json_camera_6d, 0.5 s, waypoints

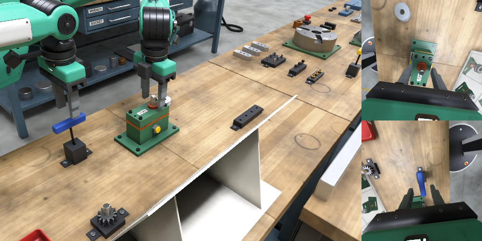R -264 -30 733, -8 81 58, -75 -43 50, 45. L -75 -62 863, -8 81 58, 75 43 -50, 50. Camera 580, 7 -81 -58
{"right": {"position": [-0.264, -0.030, 0.733], "rotation": [-0.654, 0.399, -0.642, -0.752, -0.434, 0.496], "gripper": 0.045}, "left": {"position": [-0.075, -0.062, 0.863], "rotation": [0.660, -0.395, 0.639, 0.748, 0.432, -0.504], "gripper": 0.050}}

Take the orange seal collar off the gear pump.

{"right": {"position": [-0.264, -0.030, 0.733], "rotation": [-0.655, 0.398, -0.642, -0.752, -0.433, 0.498], "gripper": 0.045}, "left": {"position": [-0.077, -0.051, 0.872], "rotation": [0.660, -0.396, 0.639, 0.748, 0.430, -0.505], "gripper": 0.050}}
